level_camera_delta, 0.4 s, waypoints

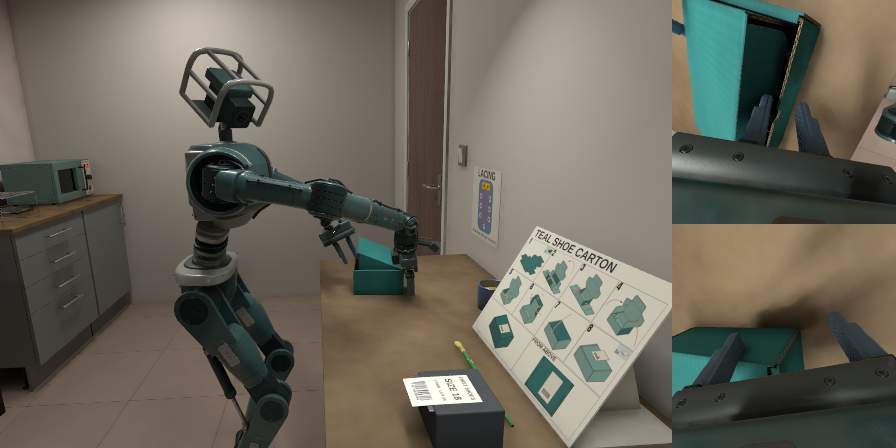R 210 457 1221, 11 93 34, 0 34 -94, 99. L 35 410 1319, 43 90 -2, -90 43 5, 29. Base. Camera 507, -1 22 98, 100 3 0

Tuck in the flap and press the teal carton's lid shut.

R499500501500500500501 L493463518501502506485
